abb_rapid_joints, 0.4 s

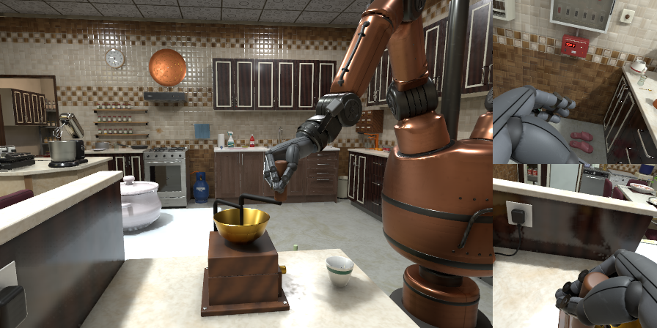R joints 22 35 -41 109 18 -23 56, 356 -650 1156, 58 -21 -79, -35 -94 -1, 0, tips 15 37 104, 20 43 106, 5 37 102, -9 36 45. L joints -16 6 -6 141 -6 -21 55, 445 55 1347, 32 -78 -54, -90 -43 9, 81, tips 13 10 103, 18 -89 104, 3 -89 105, -11 -90 102. Torso joints 358. Camera 850 -760 1264, -99 10 -13, 10 99 0
T_ROB_R: MoveAbsJ [22.2,35.3,-40.8,109.0,18.2,-23.1,56.2], vmax, fine, tool0;
T_ROB_R: g_MoveTo 0.0;
T_ROB_R: Set_thumb [14.7,37.4,103.8];
T_ROB_R: Set_index [19.9,42.7,105.7];
T_ROB_R: Set_middle [5.5,36.7,102.2];
T_ROB_R: Set_ring [-8.6,36.1,44.6];
T_ROB_L: MoveAbsJ [-16.2,5.5,-6.2,140.5,-6.0,-20.6,55.3], vmax, fine, tool0;
T_ROB_L: g_MoveTo 80.6;
T_ROB_L: Set_thumb [12.6,10.3,103.3];
T_ROB_L: Set_index [17.8,-89.0,104.3];
T_ROB_L: Set_middle [3.3,-89.5,105.3];
T_ROB_L: Set_ring [-10.6,-90.1,102.1];
Set_torso [358.3];

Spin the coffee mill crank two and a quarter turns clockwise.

T_ROB_R: MoveAbsJ [28.2,41.3,-38.9,92.5,18.2,-13.7,56.0], vmax, fine, tool0;
T_ROB_R: Set_thumb [11.6,52.1,97.5];
T_ROB_R: Set_index [17.4,31.2,101.2];
T_ROB_R: Set_middle [4.8,34.8,100.5];
T_ROB_R: Set_ring [-9.1,36.1,47.3];
T_ROB_L: MoveAbsJ [-16.3,5.8,-6.1,140.3,-5.7,-20.5,55.1], vmax, fine, tool0;
